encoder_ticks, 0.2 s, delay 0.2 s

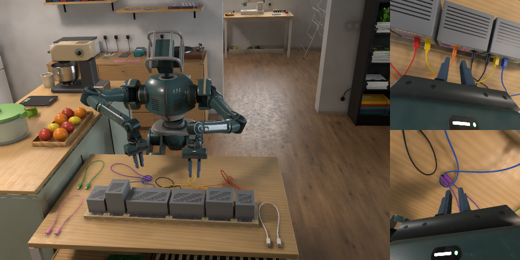R joints 110 27 -117 97 104 -64 22, 484 -93 87, 8 8 -99, 66 -75 -1, 16. L joints 74 34 -63 84 55 -85 41, 627 196 128, 48 -1 -88, -2 -100 0, 25. Torso joints 303. Base. Camera 1986 354 1020, -89 -10 -44, -9 100 -4
3301,2358,711,3153,3235,1314,2303,16,2889,2437,1334,3007,2678,1085,2520,25,303,0,0,2048

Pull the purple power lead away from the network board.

3303,2376,695,3214,3250,1277,2310,16,2888,2437,1334,3007,2677,1085,2520,25,303,0,0,2048
